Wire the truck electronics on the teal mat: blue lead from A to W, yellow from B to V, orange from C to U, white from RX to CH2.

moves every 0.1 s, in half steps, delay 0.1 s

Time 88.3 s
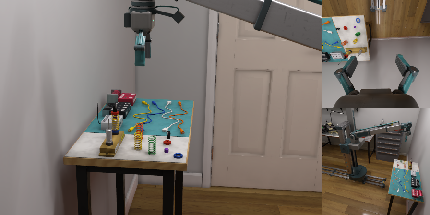C517 R488556536500600500489500401096e512506532

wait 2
R500502500e500502502
Re500500500
Re500500500
Re500498500
Re502496500
Re500496498
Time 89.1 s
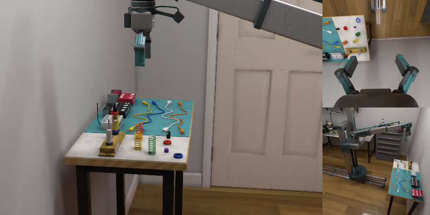C517 R488556536500600500489500401096e512506532

Re502496500
Re502496500
Re502494500
R500500500e502494500
hold
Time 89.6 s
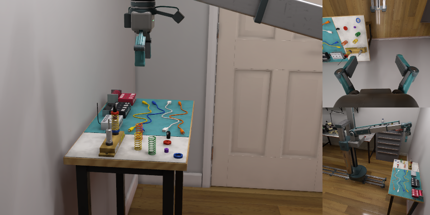C517 R488556536500600500489500401096e512505532

R500498500e500496500
hold
hold
hold
hold
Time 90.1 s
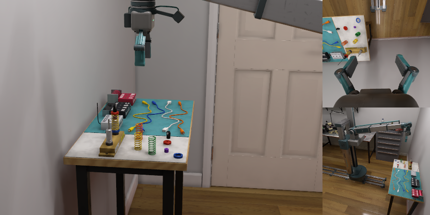C517 R488556536500600500489500401096e512504532

B501500499
B506500493
B514500484
B523500473
B532501463
B541503454
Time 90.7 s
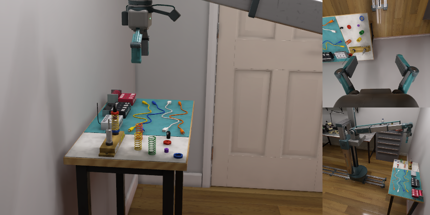C517 R486555543500600500485500401096e509504541

B548504447
B554506440
B559510434
B563514429
B566517426
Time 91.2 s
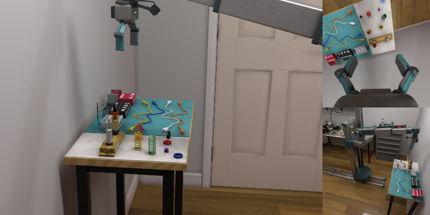C517 R473556594500600500464500407096e495504584

B566521425
B564526425
B561528427
B558530429
B552531433
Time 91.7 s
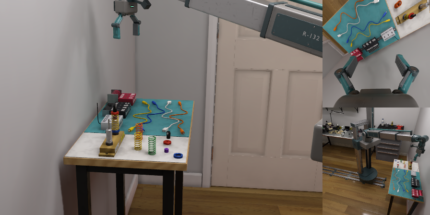C517 R469555652500600500440500420096e488504637

B545531439
B537529446
B531525454
B524521462
B517516472
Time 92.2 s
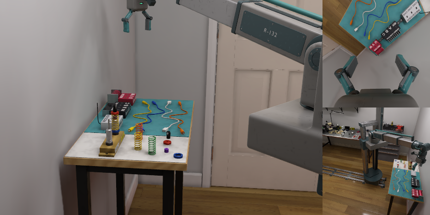C517 R477556688500600500425500434096e492504671

B511510482
B504505493
hold
hold
hold
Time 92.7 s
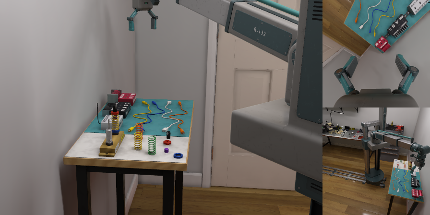C517 R481556699500600500420500440096e495504679

hold
hold
hold
hold
R499518482496504497460
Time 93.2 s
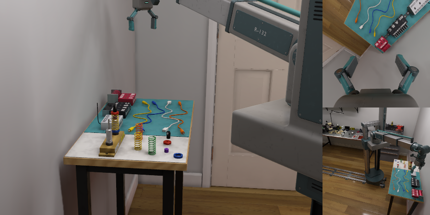C517 R481556699500600500420500440096e495504678

R500536460495508495460
R500558433489512492460
R499574415487516492460
R499588399483520489460
R499600389479524489460
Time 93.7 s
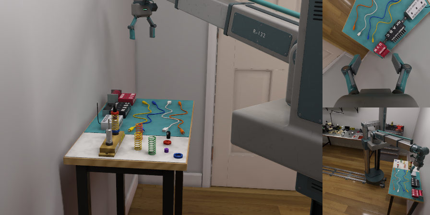C517 R481562692503600496417500444081e494511673

R500606383476526488464
R501610377474526488500
R501610375472526488500
R501610375470526487500
R501612375467524489500
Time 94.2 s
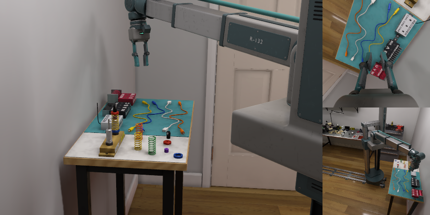C517 R481583668509598480409500459024e491532659

R501612377467524489500
R502608381467520491500
R503600389469518491500
R503588403471514494500
R504576418473510494500
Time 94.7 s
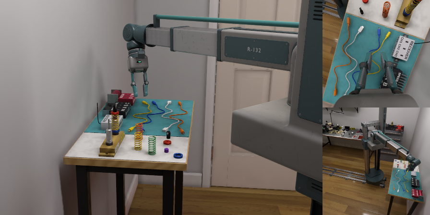C517 R481606643511590457403500475024e491556647

R503558440481506495500
R504542460
R504528476
R502520484
R501512492
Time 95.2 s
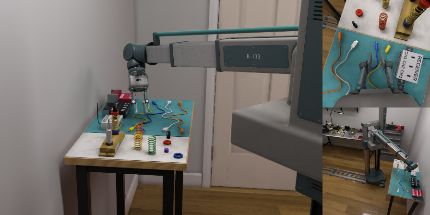C517 R482620628512582444402500480024e492570642

hold
hold
hold
R501508494498498502500
R502516488
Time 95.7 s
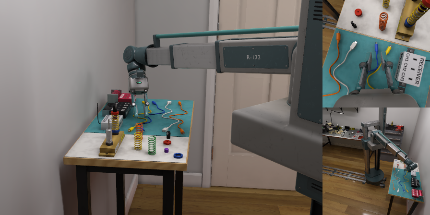C517 R482622627512582444402500480024e492571641

R503524480496496499500
R504530474496496499500
R504532472496496499500
R504532474
R503526480
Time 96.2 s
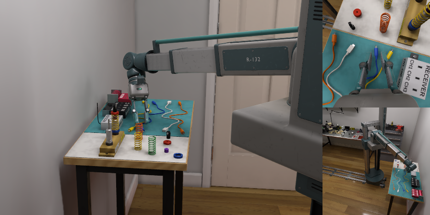C517 R483626623513580442402500478024e492576638

R502520486
R501512492
hold
hold
R500500500500500500476
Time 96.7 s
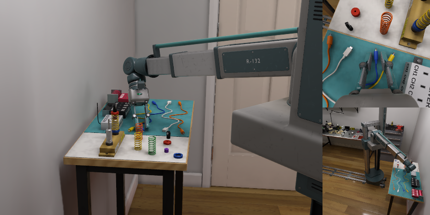C517 R483630620513580441403499478024e493580636

hold
hold
hold
hold
hold
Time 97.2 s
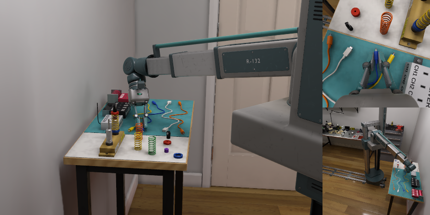C517 R483630620513580441403499478011e493580636

hold
hold
R500492500508500501500
R500482500517498505500
R497464508531492509500
R491446517541482512500
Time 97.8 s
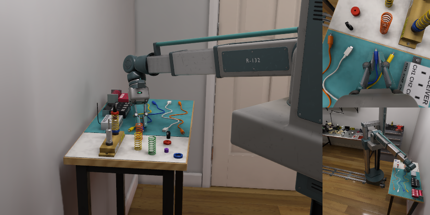C517 R483629620512583446403499477011e493578634

R483430532548472515500
R477416543554462518500
R474408553559454525500
R471406560560448531500
R469412568559446537500
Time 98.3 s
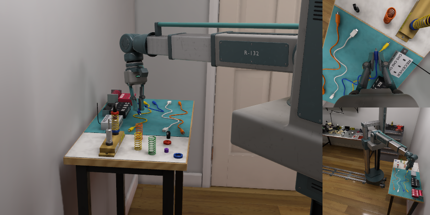C517 R479613628508598482411499454011e493558623

R467422574556444541500
R464440577552442544500
R461458581549442548500
R461488581544440553500
R463516581540440557500
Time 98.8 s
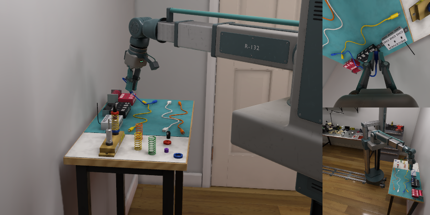C517 R472600643478596517437499422011e501545616

R466544578534442558500
R468562574528446557500
R471572568520450554500
R476574563515456549500
R480566552510464542500
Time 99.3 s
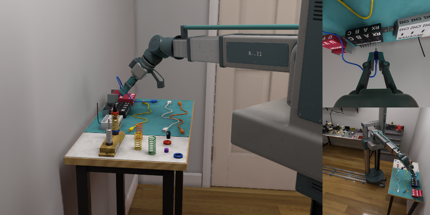C517 R465609658436575517474499404011e516561627

R485554542507472535500
R490536525505482523500
R496524514
hold
hold
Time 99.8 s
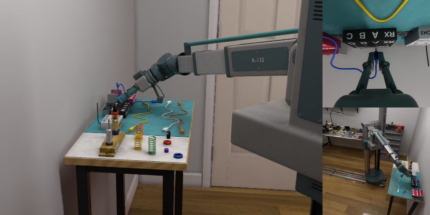C517 R462618665421560508489500401011e521578640

hold
hold
R502504498
R502508498502500500500
R502510498
R500510500
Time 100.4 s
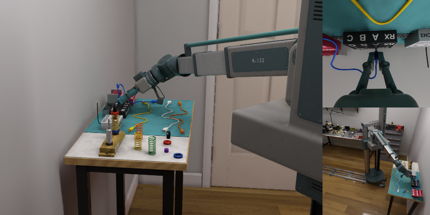C517 R463620665421560509489500401011e521580640

R500514500
R498518500498500498500
R498524500499500496500
R498530502499500492500
R498532500
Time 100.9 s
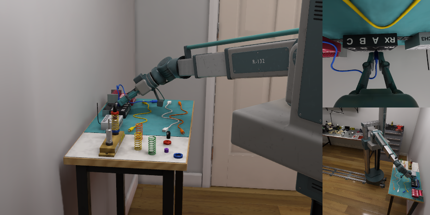C517 R462621665420560509489500401011e521582640

R498534500
hold
hold
R500516500499498494500
R500508500498498498500
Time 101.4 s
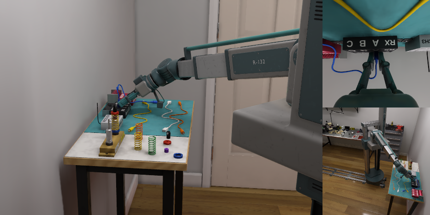C517 R462623665420560510489501401011e521583640

R502502500500498500500
R502498500
hold
R500498500500500500500
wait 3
R502498500500500500510
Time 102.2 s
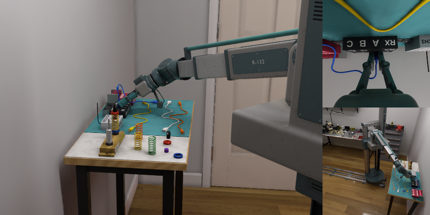C517 R463623665420560509490501401011e521583640

R502498500500500500507
hold
hold
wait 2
R504496499
R512492498
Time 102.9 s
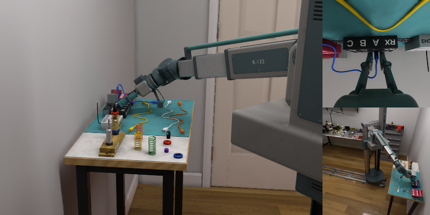C517 R463622665420560509489501401018e522583640

R523484497
R531478499
R534470503499496494500
R537464508498492484500
R538460516498486471500
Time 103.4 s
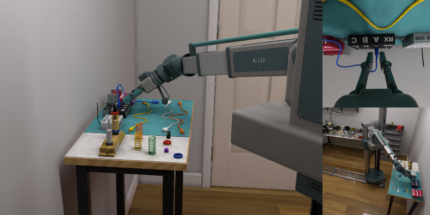C517 R467619665421560508490501401018e526579639

R539458524498482461506
R538460532499480453500
R535460538500476445500
R534462542503474438500
R534466546506472432500
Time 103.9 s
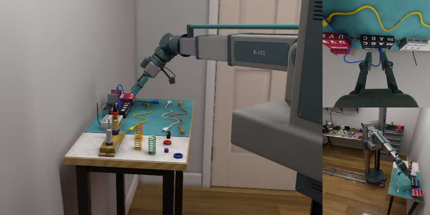C517 R476610670442582498505501400024e523563649

R531472549509470429500
R528480553513470425500
R524492552518470424500
R520502552520470422500
R518512551524472423500
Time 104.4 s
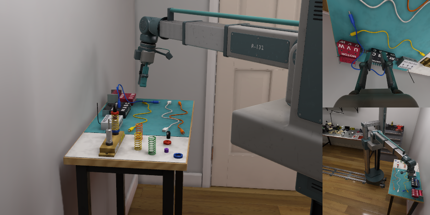C517 R482606681491600499526501403024e504549660

R515522551526472425500
R511530548527476429500
R507536546529478432500
R502542543530482438500
R496544538529484442500
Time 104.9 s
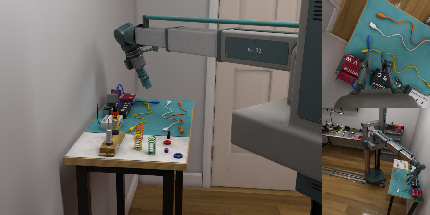C517 R485610691539590519543500410024e481556662

R493546533526490449500
R490544527523496457500
R495540519515500470500
R502536512
R507528507503500494500
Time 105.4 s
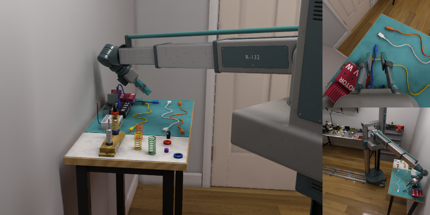C517 R484619697563570534547500412024e466575660

R509522505
R506516503
hold
hold
hold
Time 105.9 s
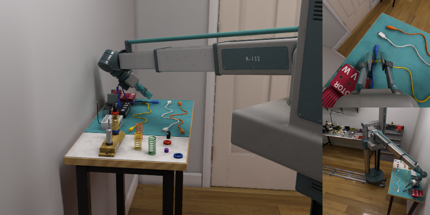C517 R485623698564568535548500412024e466580660

hold
R507504505497506506500
R514508512494512511500
R524514518491516517500
R530518519491518519500
R530524517
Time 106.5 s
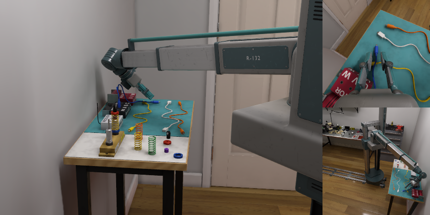C517 R488624700562573529542500409024e468579664

R526528514497508508500
R521526509
R515520506
R510512503
hold
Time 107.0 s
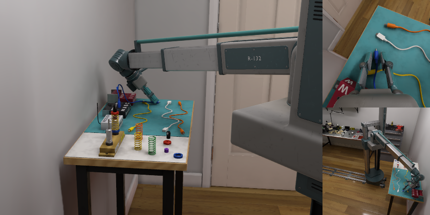C517 R492629702559577524537500407024e474581670

hold
R500500500500500500476
hold
hold
hold
hold
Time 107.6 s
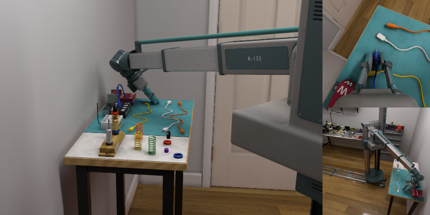C517 R493630702559577524537500407016e475582670

hold
hold
hold
R500492500497500506500
R500482502494500511500
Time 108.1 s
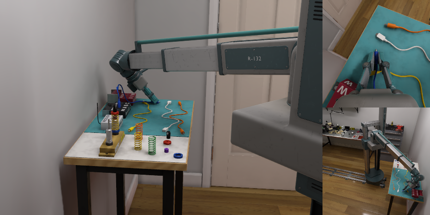C517 R493630702559577524537500407011e475582670

R493460503493502521500
R485438506490504529500
R474412508487508534500
R466394513486512540500
R459384516483516546500
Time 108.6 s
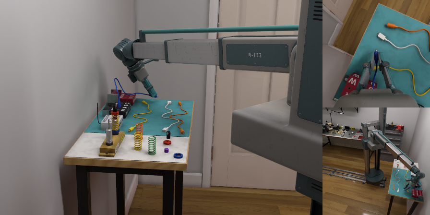C517 R491621703548586518536500407011e479569673

R453380517484516550500
R451384519484518554500
R449394518485520558500
R451414519487522561500
R452436521487522561500
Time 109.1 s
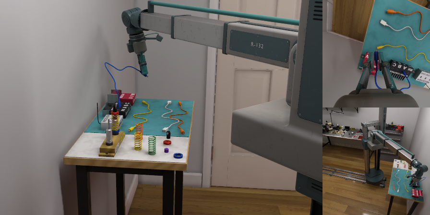C517 R482599706520598505525500403011e487542684

R457472520489522561500
R460506520491522561500
R467542517495524562500
R473566516497524560500
R478584515499522557500
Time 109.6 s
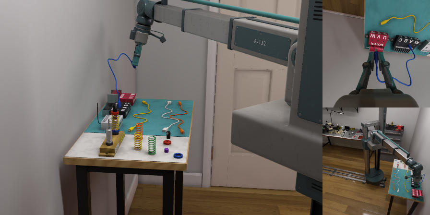C517 R473591710477597497510500400011e500538690

R482596513500520551500
R486598512501518545500
R490592511502516539500
R495574507503512533500
R495558505502510525500
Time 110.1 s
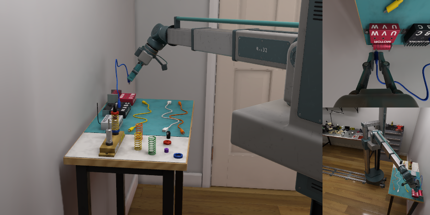C517 R468608713443582503495500400011e513562689

R498538502502506514500
R500524502
hold
hold
hold
